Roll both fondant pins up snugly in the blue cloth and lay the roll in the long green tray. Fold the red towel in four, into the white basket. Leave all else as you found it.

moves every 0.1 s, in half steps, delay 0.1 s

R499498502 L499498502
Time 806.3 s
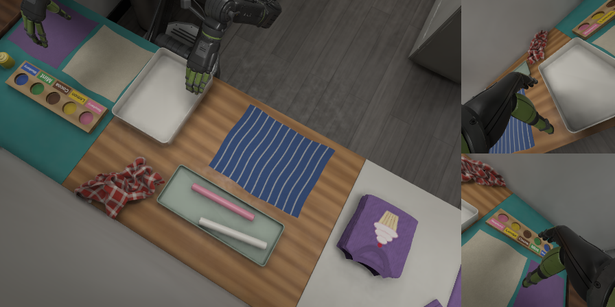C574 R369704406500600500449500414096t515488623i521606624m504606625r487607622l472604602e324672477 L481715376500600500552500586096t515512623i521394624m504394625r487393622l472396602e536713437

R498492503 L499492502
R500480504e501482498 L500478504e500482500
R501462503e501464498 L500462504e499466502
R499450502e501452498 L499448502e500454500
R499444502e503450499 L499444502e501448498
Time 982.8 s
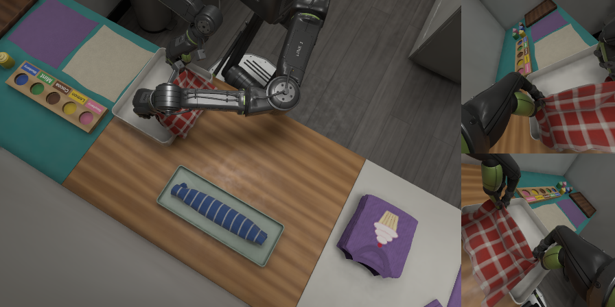C574 R464727387503599488400504504000t511554616i520541622m503560625r487547622l473548609e431655435 L445727352508599510594496467000t517460624i523449626m508449625r488453622l473451610e538682341

R460534525500508493500 L461534526497500494500
R461534523500506493500 L461532526496500491500
R462532524499504490500 L462532524496500491500
R462530524499504490500 L463530523496500491500
R466530522499504490500 L469530521496500491500
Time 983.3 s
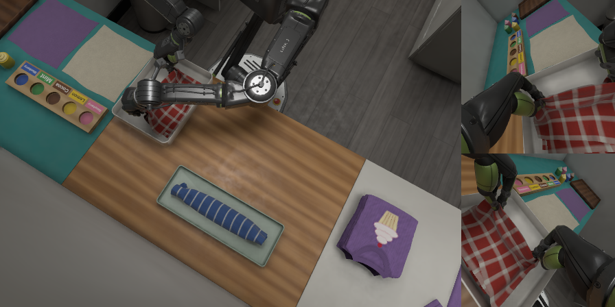C574 R453738394511599487401513511000t511554616i520541622m503560625r487547622l473548609e420661446 L433738359516599507594488467000t517460624i523449626m508449625r488453622l473451610e521685350

R471530518498504492500 L472530520495500492500
R476530516500504493500 L476530516497500494500
R481526512499504495500 L481526512499500495500
R488520509499504495500 L488520509498500496500
R492512505499504497500 L493512508
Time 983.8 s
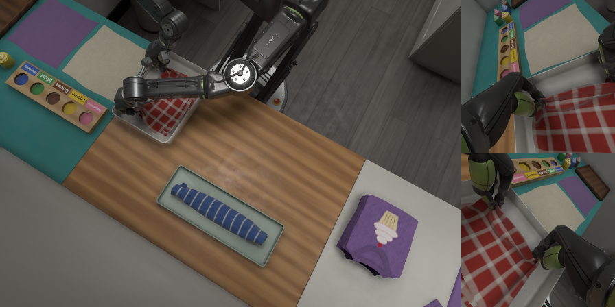C574 R446745397517597486403519514000t511554616i520541622m503560625r487547622l473548609e416665453 L427745362522597505593481468000t517460624i523449626m508449625r488453622l473451610e512687357

R496504502 L498504503498500499500
hold
Rt508517490i498486492
Rt507511494i498490494m501492496
Rt506504499i499493497m501494497
Rt505500501i499495498m501495498
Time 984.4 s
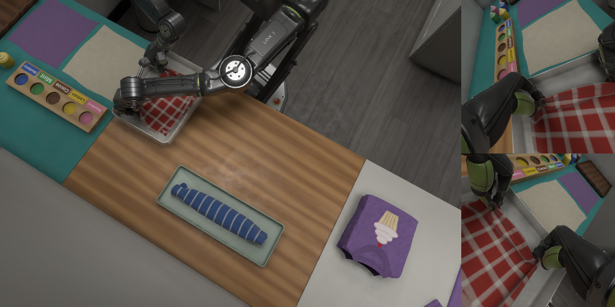C574 R445747398518597486403520516000t511554617i520543623m503560625r487547622l473548609e415667454 L425747363523597504592479468000t517460624i523449626m508449625r488453622l473451610e510687359

hold
R503498499 L504498500
Rt506502500
Ri500492496
Rt506504499m501495497
Ri500492496
Rt506505498i500492496m501494497
Rt506506498
Rt506503499i500494497m501495497r500502500l499502500 Lt503464479i496523488m497511494r499498500l499498500
Rt505490504i501507502m501501499r500508500l498510501 Lt500483492i498504498m497500498r499489501l498492501
Rt504475506i501523503m501508499r499517501l498522501 Lt498507499i499488500m497486500r499480500l498479501
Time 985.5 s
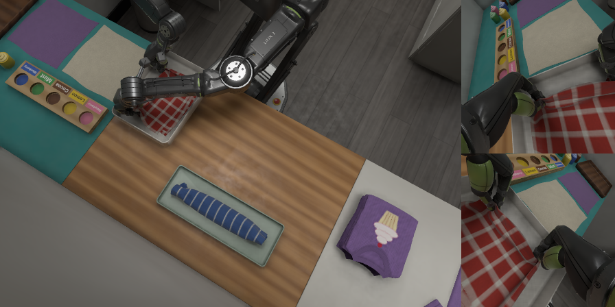C574 R445747398518597486403521516000t511553617i520542622m504560626r487548622l472549609e415667454 L426747363523597504592479468000t517460624i522449626m507449625r487452622l472450609e510687359

Rt504470507i502527503m500510500r500517500l500521500 Lt498517501i499482500m498482501r499479500l500479500
Ri501525503r501511500 Lt499521501i499483498m498481500r501486499l501484499
Ri500513501m500507501r501510499l502506499 Lt500515501i500488499m499490500l502494499
Lt500505500i500496499m499497499l501498499
Rm500504500 Lm500501500r500499500
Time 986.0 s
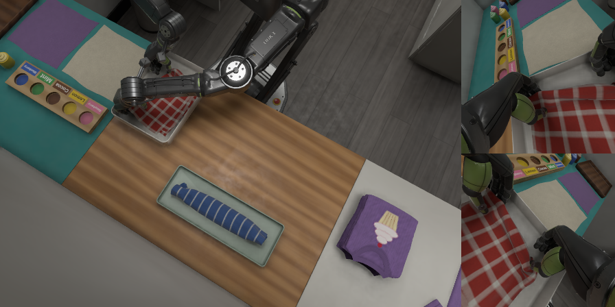C574 R445747398518597486403520516032t515524624i521570626m504571626r487569621l473572609e415667453 L426747363523597504592479468034t515478624i521429625m504429625r488430622l472427610e510687359

Lt500499500m500501500
hold
Rm500501500
hold
R502498501m500500499 L502496501
R502496501m500499499 L502494501
R503492499 L504490500
R505488499m500499500 L507486500
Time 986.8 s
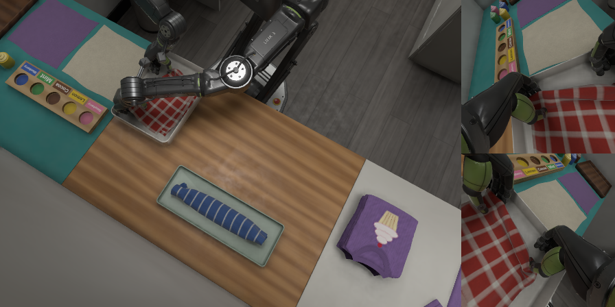C574 R445747398518597486403520516033t515523624i521570626m504572625r487571621l473573609e415666453 L426747363523597504592479468033t515477624i521429625m504430625r487429622l472427609e510687358

R508482498m500499501 L508482498e502486492
R508476498 L508476498
R508468498 L508466498
R509458496 L509458496
R513448494 L513450494
